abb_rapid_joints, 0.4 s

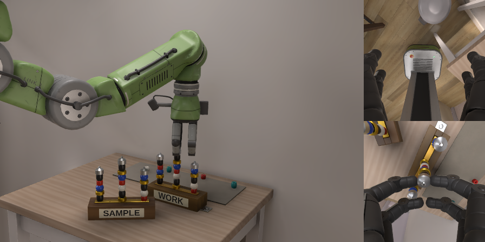R joints 63 -14 66 62 117 151 68, 269 -561 944, 0 0 -100, 97 -24 0, 15, tips 18 -16 131, 18 15 131, -18 9 129, -18 -9 129. L joints -29 -12 81 44 119 149 -122, 459 -10 987, 0 0 -100, 0 -100 0, 126, tips 18 74 147, 18 -74 147, -18 -74 147, -18 74 147. Torso joints 757. Base. Camera -658 -377 1253, 96 -18 -23, -18 -98 3
T_ROB_R: MoveAbsJ [62.5,-13.6,65.5,62.1,116.8,151.4,68.1], vmax, fine, tool0;
T_ROB_R: g_MoveTo 14.6;
T_ROB_R: Set_thumb [18.3,-15.6,130.8];
T_ROB_R: Set_index [18.4,15.0,130.9];
T_ROB_R: Set_middle [-18.4,9.4,128.8];
T_ROB_R: Set_ring [-18.4,-9.1,128.8];
T_ROB_L: MoveAbsJ [-28.6,-11.7,80.6,44.2,118.9,149.1,-122.5], vmax, fine, tool0;
T_ROB_L: g_MoveTo 126.1;
T_ROB_L: Set_thumb [18.4,74.0,146.6];
T_ROB_L: Set_index [18.4,-74.1,146.5];
T_ROB_L: Set_middle [-18.4,-74.1,146.5];
T_ROB_L: Set_ring [-18.4,74.1,146.5];
Set_torso [757.3];
Set_base [0.0,0.0,0.0];

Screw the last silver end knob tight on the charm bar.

T_ROB_R: MoveAbsJ [62.6,-13.6,65.5,62.3,116.3,152.1,69.2], vmax, fine, tool0;
T_ROB_R: g_MoveTo 19.9;
T_ROB_R: Set_thumb [18.2,-18.7,130.9];
T_ROB_R: Set_index [18.4,18.1,131.0];
T_ROB_R: Set_middle [-18.4,12.3,128.4];
T_ROB_R: Set_ring [-18.4,-12.0,128.5];
T_ROB_L: MoveAbsJ [-28.6,-11.6,80.8,44.0,118.8,149.2,-122.6], vmax, fine, tool0;
Set_base [0.1,0.0,0.0];
